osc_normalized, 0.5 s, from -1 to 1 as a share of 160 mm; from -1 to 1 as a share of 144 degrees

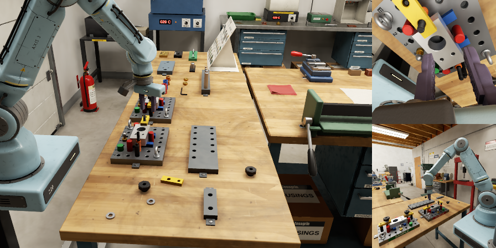R 425 238 131, 0 1 -100, 93 -38 0, 33. Base. Camera 617 -812 600, -4 89 -45, 100 5 2

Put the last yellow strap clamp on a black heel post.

[0.326, -0.609, -0.140, 0.001, 0.001, -0.195, 0.09, 0.000, 0.000, 0.000]
